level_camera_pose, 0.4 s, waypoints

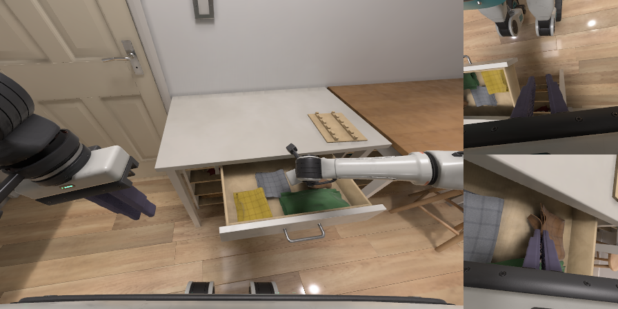R 307 530 363, 41 79 46, 85 -51 11, 4. L -191 327 131, 18 98 2, -97 18 -13, 22. Base. Head 0 48. Camera 1259, 0 74 67, 100 0 0
R577633341541579546585449511004 L452582283518598502403518487022 B500500500 E500500

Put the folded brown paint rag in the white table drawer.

R573636341545576547583445511002
